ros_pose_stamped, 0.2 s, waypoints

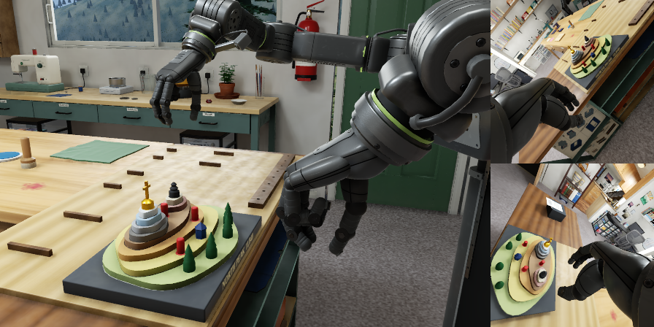R 610 -66 233, 1 1 -100, 87 50 2, 44, tips 12 11 105, 20 68 105, 5 68 105, -8 34 55, -18 33 50. L 510 330 183, 0 0 -100, -72 70 0, 15, tips 13 -25 105, 20 -54 105, 6 -53 106, -8 -34 56, -18 -33 50. Base. Camera 663 649 366, -22 -93 -30, -97 23 1
right_pose: {position: {x: 0.6102, y: -0.0663, z: 0.2334}, orientation: {x: 0.499, y: 0.866, z: 0.007, w: 0.003}}
right_gripper: {position: 0.0441}
right_thumb: {thumb_x: 0.0123, thumb_y: 0.0110, thumb_z: 0.1045}
right_index: {index_x: 0.0199, index_y: 0.0677, index_z: 0.1053}
right_middle: {middle_x: 0.0053, middle_y: 0.0678, middle_z: 0.1054}
right_ring: {ring_x: -0.0079, ring_y: 0.0336, ring_z: 0.0551}
right_little: {little_x: -0.0182, little_y: 0.0331, little_z: 0.0498}
left_pose: {position: {x: 0.5101, y: 0.3296, z: 0.1833}, orientation: {x: 0.390, y: -0.921, z: 0.000, w: 0.001}}
left_gripper: {position: 0.0153}
left_thumb: {thumb_x: 0.0130, thumb_y: -0.0254, thumb_z: 0.1046}
left_index: {index_x: 0.0200, index_y: -0.0536, index_z: 0.1055}
left_middle: {middle_x: 0.0056, middle_y: -0.0530, middle_z: 0.1056}
left_ring: {ring_x: -0.0080, ring_y: -0.0336, ring_z: 0.0556}
left_little: {little_x: -0.0183, little_y: -0.0327, little_z: 0.0499}
base: {forward: 0.0000, left: 0.0000, turn_left: 0.000}

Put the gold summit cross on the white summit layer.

right_pose: {position: {x: 0.5896, y: -0.1028, z: 0.2344}, orientation: {x: 0.459, y: 0.888, z: 0.003, w: 0.000}}
right_gripper: {position: 0.0439}
right_thumb: {thumb_x: 0.0123, thumb_y: 0.0116, thumb_z: 0.1046}
right_index: {index_x: 0.0201, index_y: 0.0669, index_z: 0.1053}
right_middle: {middle_x: 0.0053, middle_y: 0.0669, middle_z: 0.1053}
right_ring: {ring_x: -0.0079, ring_y: 0.0339, ring_z: 0.0549}
right_little: {little_x: -0.0181, little_y: 0.0331, little_z: 0.0499}
left_pose: {position: {x: 0.5100, y: 0.3291, z: 0.1835}, orientation: {x: 0.386, y: -0.922, z: 0.003, w: 0.000}}
left_gripper: {position: 0.0161}
left_thumb: {thumb_x: 0.0130, thumb_y: -0.0253, thumb_z: 0.1048}
left_index: {index_x: 0.0195, index_y: -0.0530, index_z: 0.1054}
left_middle: {middle_x: 0.0055, middle_y: -0.0533, middle_z: 0.1057}
left_ring: {ring_x: -0.0080, ring_y: -0.0335, ring_z: 0.0555}
left_little: {little_x: -0.0181, little_y: -0.0332, little_z: 0.0495}
